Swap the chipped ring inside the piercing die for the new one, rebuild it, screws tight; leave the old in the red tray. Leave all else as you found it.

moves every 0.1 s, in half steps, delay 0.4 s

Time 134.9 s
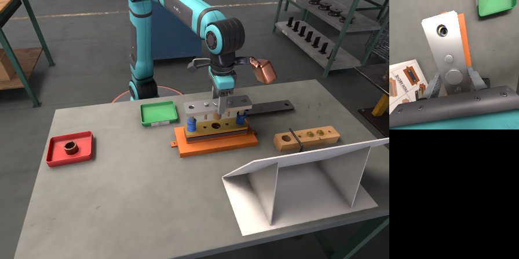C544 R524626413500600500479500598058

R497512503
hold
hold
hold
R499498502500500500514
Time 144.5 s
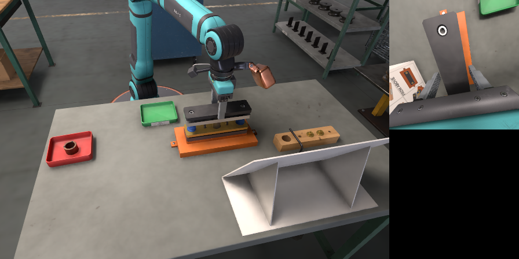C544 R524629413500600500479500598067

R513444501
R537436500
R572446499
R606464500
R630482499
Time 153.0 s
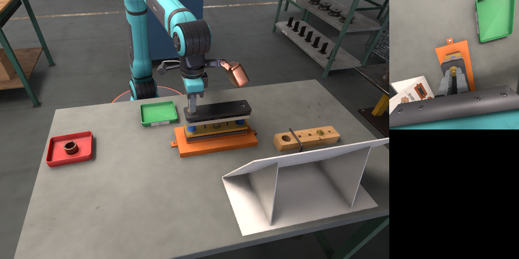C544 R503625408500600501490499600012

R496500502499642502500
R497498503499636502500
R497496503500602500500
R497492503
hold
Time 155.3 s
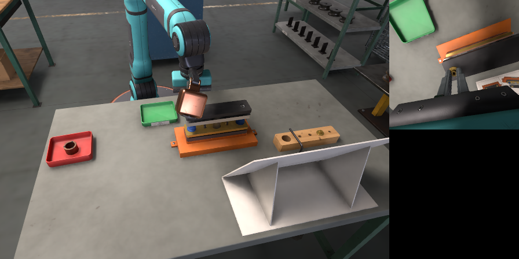C544 R503625408501600500600499510022

R497490503
R497466503
R505444504
R529434504500494500500
R559444506500484500500
R597468505500466500500
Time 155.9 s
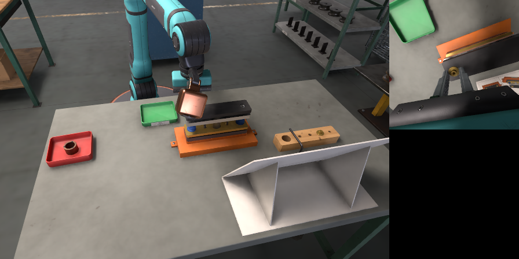C544 R503625408501600500600499510024

R627492507500450500500
R645508507500436500500
R654516509500430500500
R658516510500426500500
R658520510500424500500
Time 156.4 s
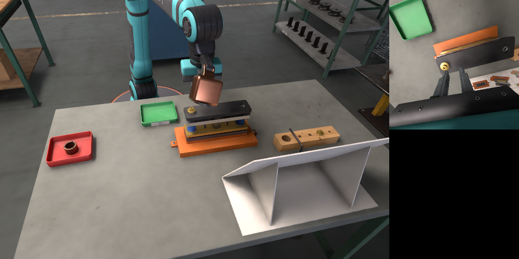C544 R512615409500600500598500519024

R658524510501422498500
R657530509501422498500
R655538508501422498500
R652546508500422497500
R652550508500422497500
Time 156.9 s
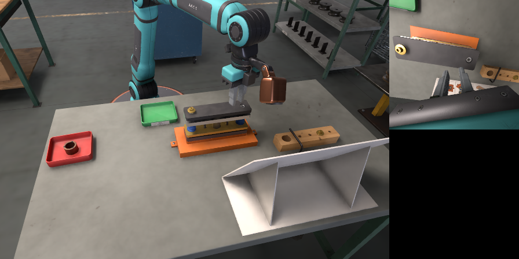C544 R541619410499600500579501561024

R651550509500422497500
R651550509501424498500
R651552509500424500500
R649552508500424500500
R651552509498424499500
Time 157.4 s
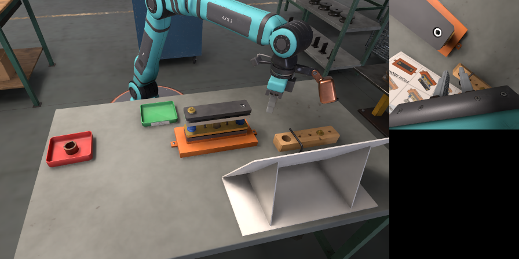C544 R570627411500600500539500592024

R649550508501428498500
R642552507501438498500
R618562507501452498500
R587572507501468498500
R551572505
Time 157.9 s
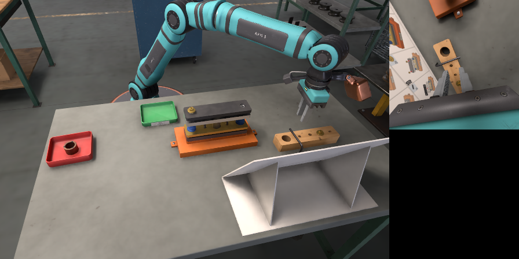C544 R599637412499600500489500599024

R524562503
R507540501
R500520503498500499500
hold
hold
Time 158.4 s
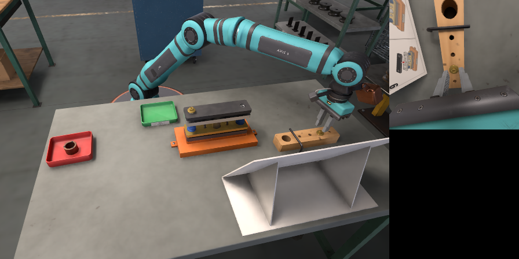C544 R618650413500600500463500593024

R499498502
hold
R499498502500500500476
R499496502
hold
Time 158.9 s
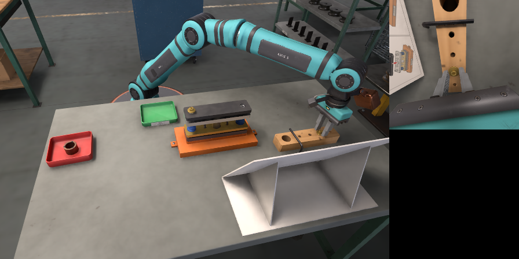C544 R619654413500600500463500593024

hold
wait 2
R497474503
R493452502500498500500
R470430503500486500500
R439420506500470500500
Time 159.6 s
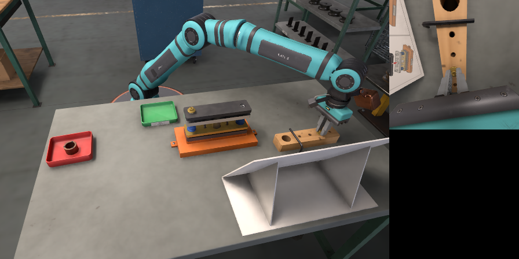C544 R619654413500600500463500593012

R403424508500448500500
R377428510500430500500
R362434512500418500500
R355440511500412500500
R351442513502410501500
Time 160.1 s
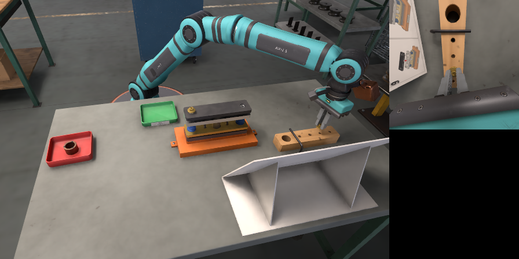C544 R614645413500600500455500589012

R351442513502410501500
R351442513500410503500
R351442513499410502500
R351442513499410502500
R352442512499410502500
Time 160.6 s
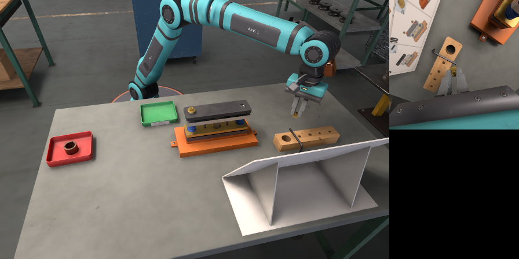C544 R589633415501600500415501553012

R359448510502416501500
R372460510500428503500
R403490508500448503500
R437516506500468503500
R468524504
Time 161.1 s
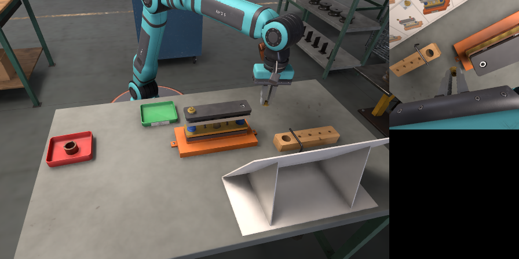C544 R561623417501600500400501497012

hold
R495506503
hold
R497498503
hold
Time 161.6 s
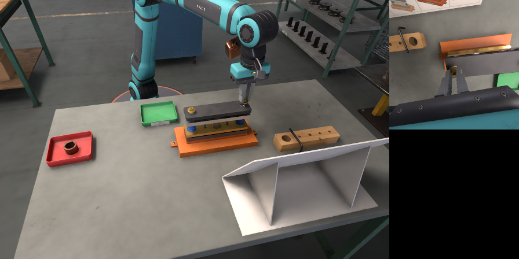C544 R546623418500600500405500468012

hold
R499500502
R499504502
R499506502
R499506502498502499500
R497504503498516499500
R497500503498536499500
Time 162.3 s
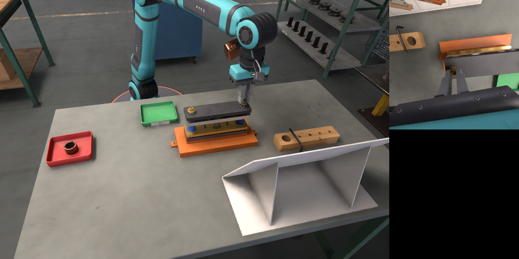C544 R546624418500600500405500468012

R499498502500572500500
R499498502500602500500
R499498502500626500500
R499498502500636500500
R499498502498640499500
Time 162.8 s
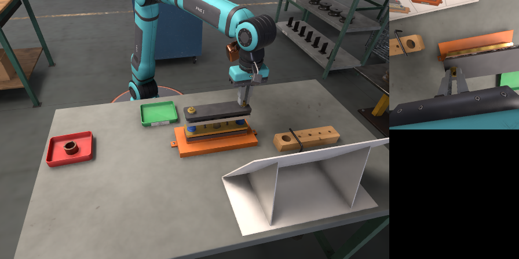C544 R546625418500600500403500477012

R499498502498642499500
R499498502498642499500
R499498502498642499500
R499498502498642499500
R499498502498642499500
